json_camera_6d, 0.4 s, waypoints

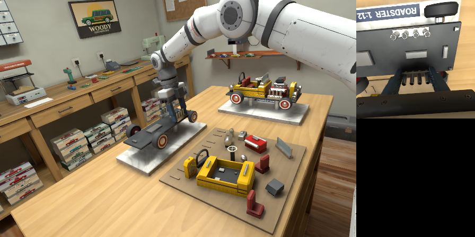R 6 -12 833, 28 91 32, 62 -42 66, 55. Camera 451, -15 -89 -43
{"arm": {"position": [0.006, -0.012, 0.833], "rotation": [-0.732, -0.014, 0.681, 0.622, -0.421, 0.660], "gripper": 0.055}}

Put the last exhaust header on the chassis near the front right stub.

{"arm": {"position": [0.006, -0.012, 0.833], "rotation": [-0.732, -0.014, 0.681, 0.622, -0.422, 0.660], "gripper": 0.070}}
